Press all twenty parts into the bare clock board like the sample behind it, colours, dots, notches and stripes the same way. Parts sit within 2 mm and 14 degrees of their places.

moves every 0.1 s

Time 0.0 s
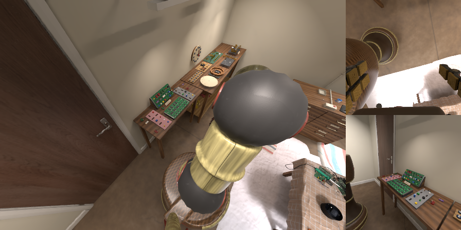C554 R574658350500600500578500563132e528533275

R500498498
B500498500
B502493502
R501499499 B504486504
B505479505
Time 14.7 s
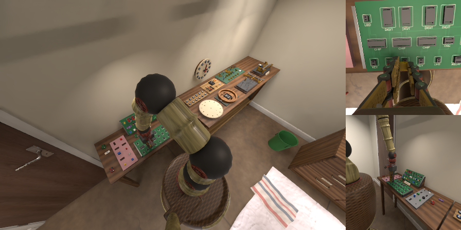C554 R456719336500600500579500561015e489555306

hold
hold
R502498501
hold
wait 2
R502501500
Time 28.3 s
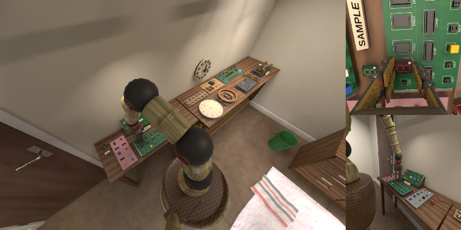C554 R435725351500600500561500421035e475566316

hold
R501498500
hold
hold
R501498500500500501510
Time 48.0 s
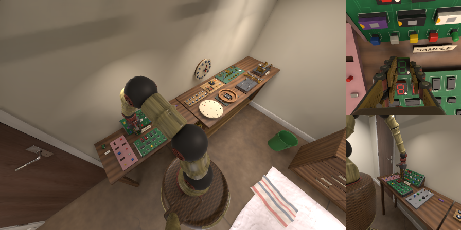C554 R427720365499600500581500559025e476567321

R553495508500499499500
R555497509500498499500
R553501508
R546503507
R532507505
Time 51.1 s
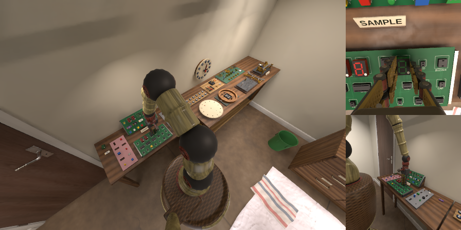C554 R460725370500600500579500561026e489565326

hold
hold
hold
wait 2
R501493500
R500487499500499501500
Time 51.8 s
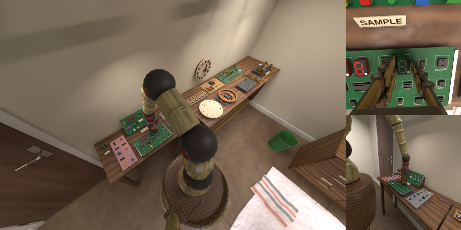C554 R460724369500600500579500561032e489564326

R491483497500495501500
R480483493500491500516
R464487489500484499500
R452492486500478500500
R446497483500474500500
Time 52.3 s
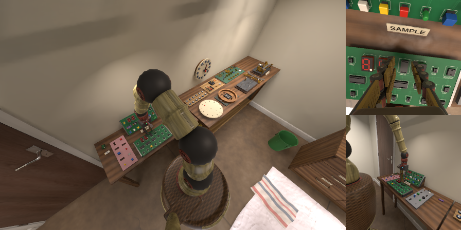C554 R448718367500600500567500574033e483562321

R445498483500472500500
R446498482500469501500
R447498483499468501500
R447498483499468501500
R446499483500469501500
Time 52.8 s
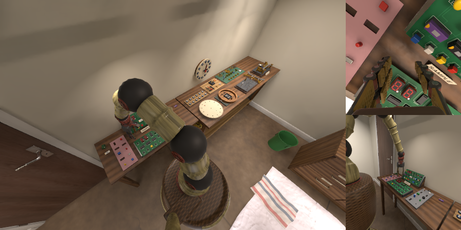C554 R417717358501600500514500599048e469567316

R446499483500470501500
R447498484500471501500
R447498484500474501500
R447498483500478501500
R446498483500486501500
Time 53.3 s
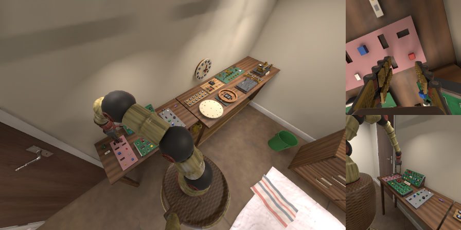C554 R388718349501600501465500594048e455576311

R447499484500493501500
R447500484
R449503484
R456510486
R466518489
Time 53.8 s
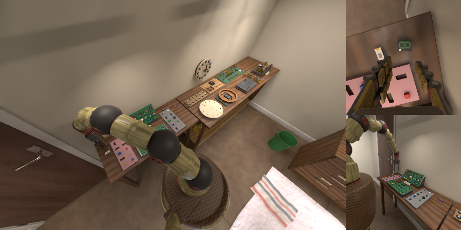C554 R363719342501600501459500591048e440590307

R480520494
R492516498
R501508500
hold
R502498500
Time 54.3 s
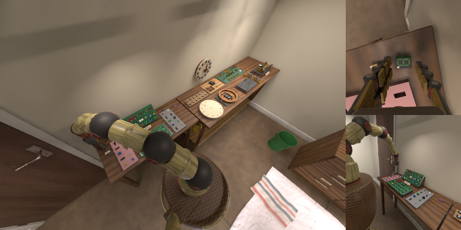C554 R355727340500600501459500591048e436597307

hold
R501500500
R501502500
R502504500
R502506500
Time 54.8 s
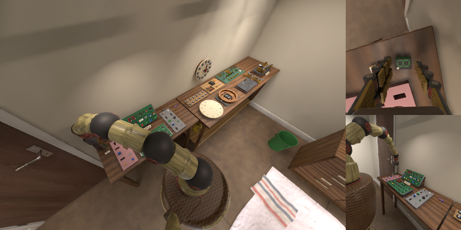C554 R355729340500600501459500591048e436599307

R501507500
R501507500
R502505500
R502502500
R502500500
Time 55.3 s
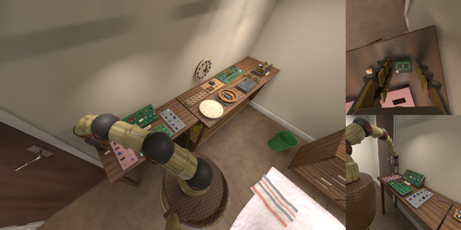C554 R355732340500600501460499591048e435601308

R502499500499500500479
hold
hold
hold
hold
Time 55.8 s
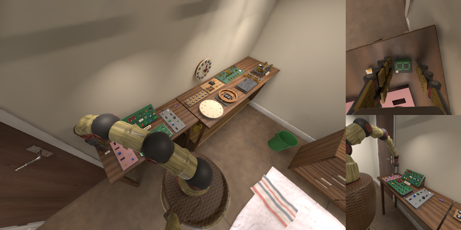C554 R355733340500600500460500591046e435602308

hold
hold
hold
hold
hold
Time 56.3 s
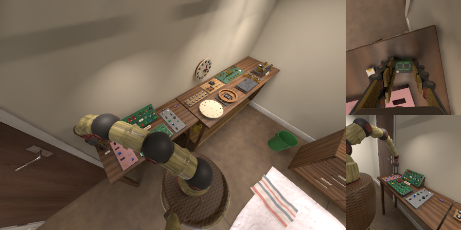C554 R355733340500600500460500591035e435602308

hold
hold
R501498499501500500490
hold
hold
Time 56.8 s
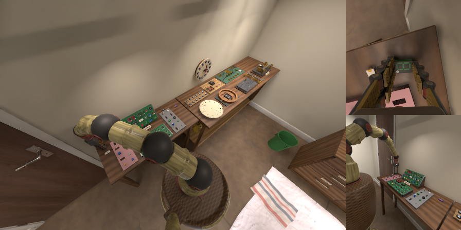C554 R355733340500600501460500591035e435602308

hold
hold
hold
R502493500
R502487500
R505477501
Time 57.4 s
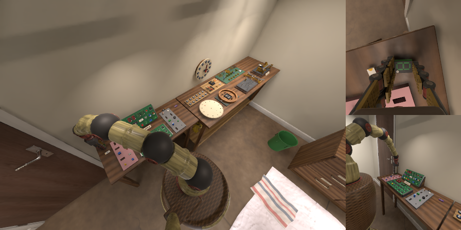C554 R355731340500600501460499591035e435600307

R511471502499499500500
R522468506499498500500
R535471509500497500500
R545479511500497500500
R551487513500497500500
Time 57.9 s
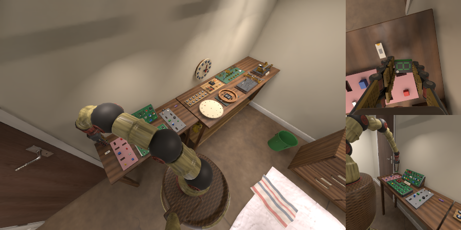C554 R368718343499600500456499590035e445584308

R554495513500496499500
R554497514500496499500
R554498514500496499500
R555498514500496499500
R555499513500496499500
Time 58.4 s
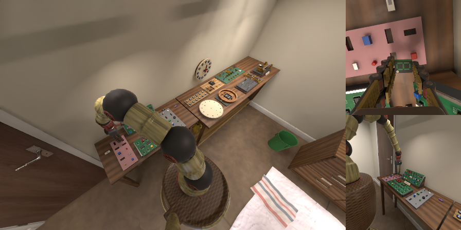C554 R396717350499600500450499586035e460572312

R555498513500496499500
R555498514500496499500
R554498514500496499500
R555499514500496499500
R554499514501496499500
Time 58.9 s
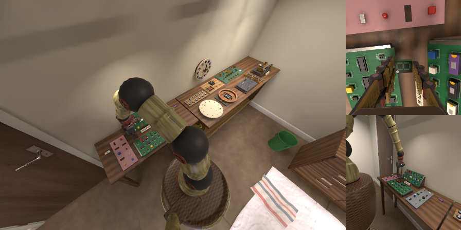C554 R424717357499600500443500582035e474564316

R555499514501497499500
R553500513500497499500
R548503512500497499500
R540507510
R526510507
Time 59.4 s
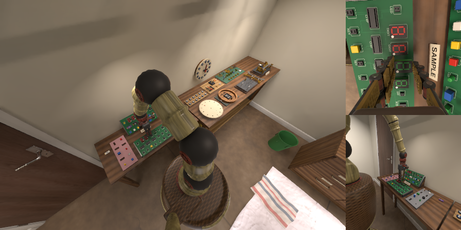C554 R447718363500600500439500579035e485561320

R513511504500499500500
R505508501
hold
hold
hold
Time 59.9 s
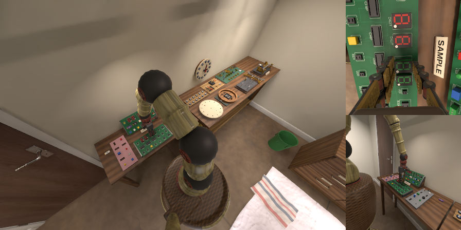C554 R452722364500600500439500579035e486563322

hold
R501500501
R501502501
R501503500
R501503500
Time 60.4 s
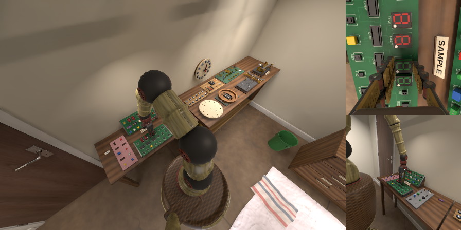C554 R452723364500600500439500579035e485564323

R501505500
R501508500
R501511500
R501514500
R501512500
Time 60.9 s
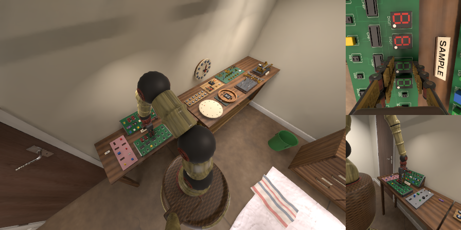C554 R451725365500600500439500579035e483566325

R501511500
R501507500
R501503500
R501501500
R501499500
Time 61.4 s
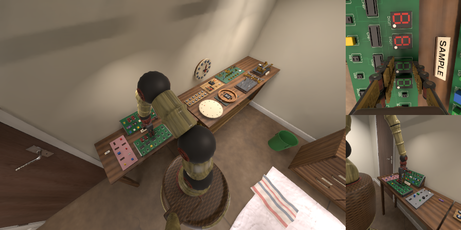C554 R452725365500600500439500579035e484565324

hold
hold
R502498499
hold
hold
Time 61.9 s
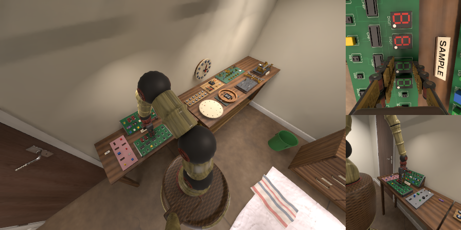C554 R452725364500600500439500579035e485565323

hold
R502498499500500500510
R502498499500500500507
hold
hold
R501498500
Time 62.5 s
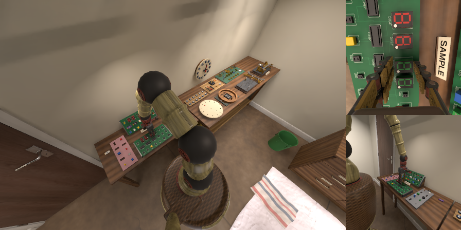C554 R453725364500600500439500579043e485565323

hold
hold
hold
hold
R501493500
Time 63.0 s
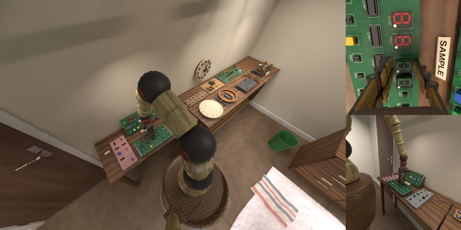C554 R452725364500600500439500579042e485565323

R502488502
R507486511
R514489521500500500487
R522492533
R527496541
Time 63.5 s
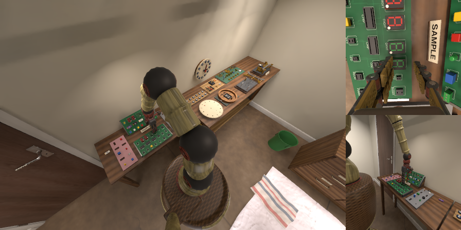C554 R457720372500600500439500579042e490563326

R530498544
R530498545501499500500
R530498545
R530498544501499499500
R529498544
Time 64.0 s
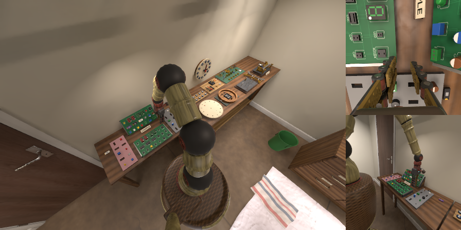C554 R474720398499600499438500578029e498567337

R529499545
R529499544
R529498544501499499500
R529498544
R529498544
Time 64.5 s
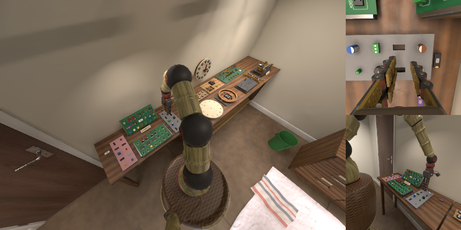C554 R489720421500600499437501577029e506574349

R528498543
R528498543501499500500
R528500543
R527504541
R523510535
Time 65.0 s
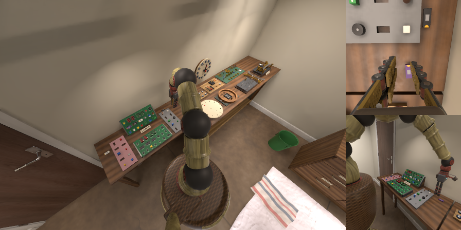C554 R503721444500600499436500577029e514586361

R517515527
R510517515
R504514506
R501507500
hold
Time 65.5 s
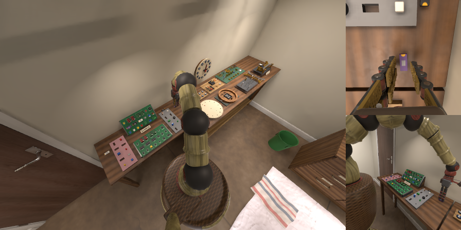C554 R507729450500600500436500577029e516596366

hold
hold
hold
R499499498
R498498497
hold
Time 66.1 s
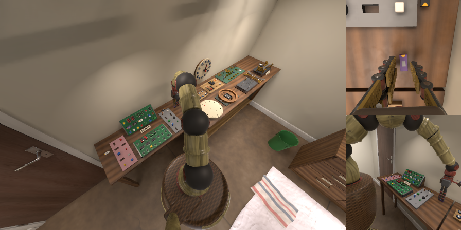C554 R507729450500600500436500577029e516595366

hold
R500498498
hold
R500499499
R500501499500499500500
R500504500
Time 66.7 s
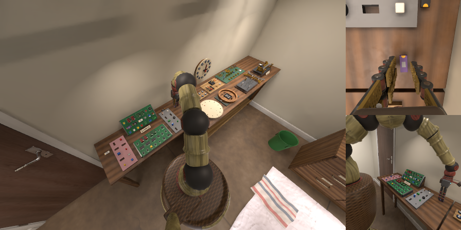C554 R507730450500600500435500576029e516596367

R500506500
R500507499
R500505498
R500502498
R500500499
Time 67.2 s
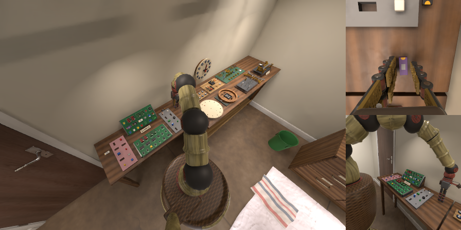C554 R507733450500600500435500576029e516598368

hold
R500499499501499500480
hold
R500498498500500500500
hold
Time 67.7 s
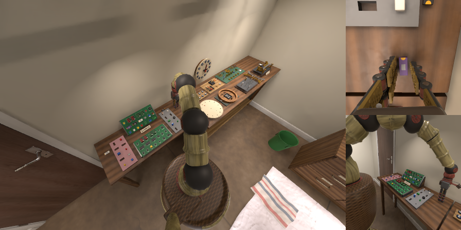C554 R507733450500600500435500576024e516598368

hold
hold
hold
hold
hold
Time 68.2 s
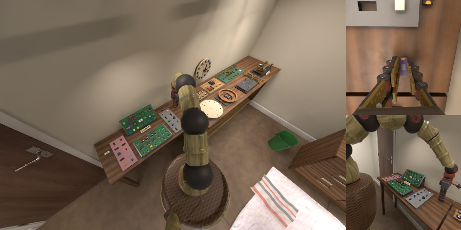C554 R507733450500600500435500576016e516598368

hold
hold
hold
R500493499
R500487498
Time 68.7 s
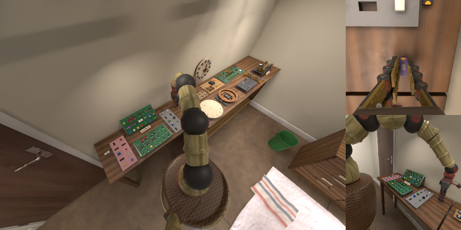C554 R507732450500600500435500576016e516598367

R498478496
R495472490
R488471478
R480474466
R474483457
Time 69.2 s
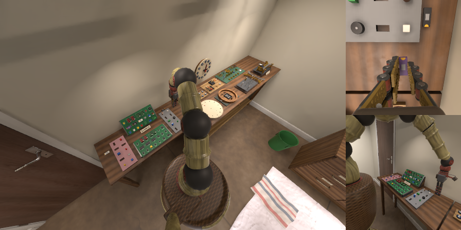C554 R501720440500600501435499576016e513585360

R473491454499501500500
R472498452
R472499453
R472499453
R472498453500501500500
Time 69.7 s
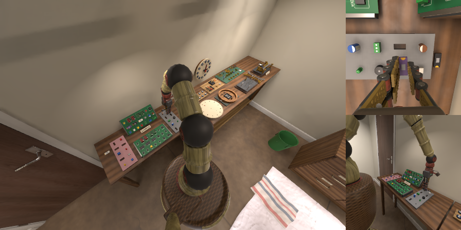C554 R486719416500600501436500577016e506574348

R472498452
R472498452
R472498453499500501500
R472499453
R472499453499501501500
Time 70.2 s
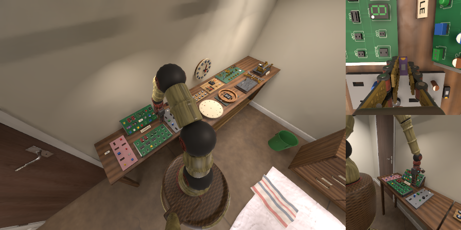C554 R471719392500600501437499577016e498566336

R472498452
R472498453
R473499453
R473499453499501500500
R472498453
